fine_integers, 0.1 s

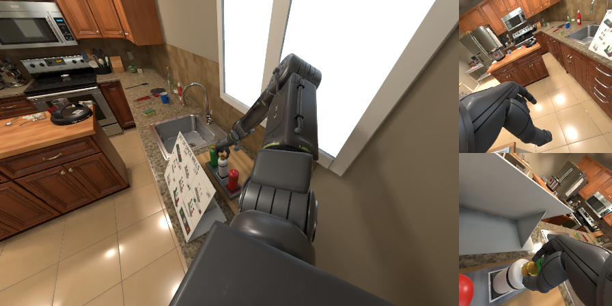R 360 -572 1095, 1 -1 -100, 99 15 1, 18, tips 13 17 104, 13 60 106, 6 37 58, -9 34 51, -18 33 46. L 427 347 1253, -9 -24 -97, -94 34 0, 37, tips 12 -5 104, 13 -73 106, 5 -37 62, -9 -34 55, -18 -33 50. Base. Head -65 42. Camera 88 -76 1620, 31 -68 -67, -91 -42 0
35966,-57166,109513,20395,23628,-22,1830,1322,1740,10424,1334,5958,10574,554,3701,5786,-852,3385,5087,-1788,3329,4583,42656,34658,125274,16779,-23899,2147,3669,1226,-533,10446,1291,-7251,10558,548,-3674,6244,-867,-3393,5546,-1823,-3303,5005,0,0,0,-11343,7269

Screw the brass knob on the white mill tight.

35754,-56927,109427,11795,29048,8,1794,1221,1848,10436,1287,6007,10573,554,3683,6090,-862,3404,5397,-1815,3312,4839,42638,34632,125284,16776,-23903,2153,3685,1224,-462,10446,1290,-7324,10557,470,-3619,6225,-869,-3395,5555,-1799,-3305,5009,13,-10,2,-11336,7269
